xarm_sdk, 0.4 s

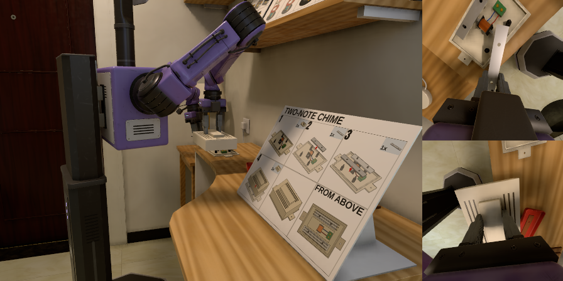R 351 -74 146, 1 0 -100, 97 -23 0, 41. L 451 210 71, 13 -14 -98, -95 -30 -9, 22. Base. Camera -242 -1010 334, 52 83 -20, 85 -53 1
right.set_servo_cartesian([351.0, -74.4, 146.1, 179.7, -0.4, 76.5])
right.set_gripper_position(374)
left.set_servo_cartesian([450.8, 209.9, 70.6, -175.0, -9.8, -73.3])
left.set_gripper_position(196)
base.move(0.0, 0.0, 0.0)

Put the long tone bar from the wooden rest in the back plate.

right.set_servo_cartesian([350.9, -74.3, 146.6, 179.7, -0.3, 76.5])
right.set_gripper_position(285)
left.set_servo_cartesian([475.0, 177.4, 63.2, -175.1, -9.8, -92.9])
left.set_gripper_position(2)
